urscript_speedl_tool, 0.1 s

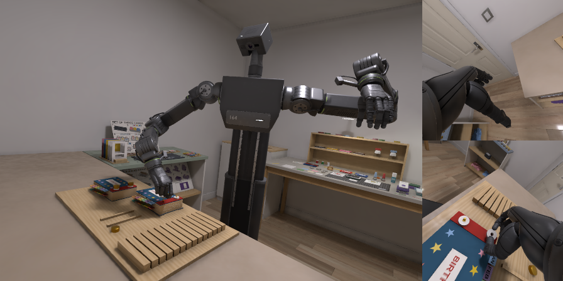R -145 326 796, 3 99 14, 75 8 -66, 8, tips 14 25 90, 15 54 91, 5 38 54, -9 36 48, -18 35 44. L 429 -19 609, 0 100 0, 29 0 96, 81, tips 13 10 103, 18 -89 104, 3 -90 105, -11 -90 102, -24 -88 86. Base. Camera 400, 1 12 99, 99 -10 0

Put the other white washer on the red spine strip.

speedl(in_tool([-0.002, 0.010, 0.008, 0.00, 0.00, 0.00]), a=5) # right
rq_move(255) # right
set_thumb([0.000, 0.000, 0.000]) # right
set_index([0.000, 0.000, 0.000]) # right
set_middle([0.000, 0.000, 0.000]) # right
set_ring([0.000, 0.000, 0.000]) # right
set_little([0.000, 0.000, 0.000]) # right
speedl(in_tool([0.000, 0.000, 0.000, 0.00, 0.00, 0.00]), a=5) # left
rq_move(0) # left
set_thumb([0.000, 0.000, 0.000]) # left
set_index([0.000, 0.000, 0.000]) # left
set_middle([0.000, 0.000, 0.000]) # left
set_ring([0.000, 0.000, 0.000]) # left
set_little([0.000, 0.000, 0.000]) # left
set_base([0.000, 0.000, 0.00])
